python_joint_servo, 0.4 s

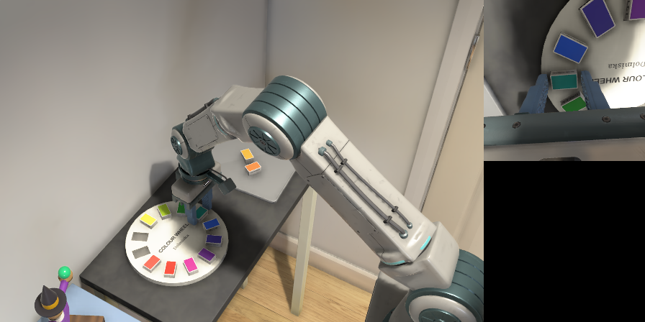R joints 4 45 -20 97 21 42 -21, 573 -173 30, -1 0 -100, 24 97 0, 42. Torso joints 499. Base. Camera 170 610 1086, 25 -65 -72, -93 -36 0
arm.servo_j([0.071, 0.792, -0.354, 1.690, 0.371, 0.731, -0.363])
arm.gripper.move(0.042)
torso.move(0.499)
base.move(0.000, 0.000, 0.000)

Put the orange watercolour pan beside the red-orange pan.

arm.servo_j([0.076, 0.749, -0.380, 1.685, 0.360, 0.781, -0.337])
